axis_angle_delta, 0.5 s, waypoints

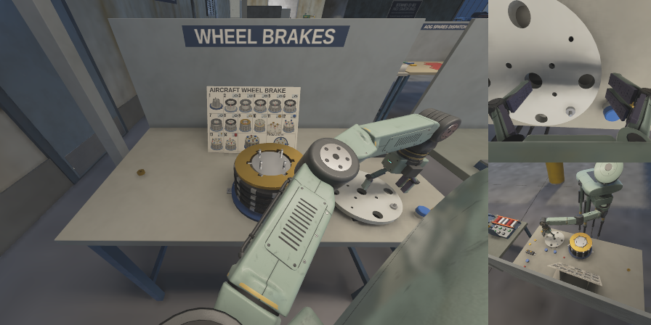R 292 -677 46, 2 2 -100, -56 -83 -3, 120. Base. Head -34 40. Camera 226 -48 507, 63 -43 -64, -56 -83 0

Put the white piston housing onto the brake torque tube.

position: 0.0 0.0 -2.6
base: 0.0 0.0 0.0
head: 0.1 0.0
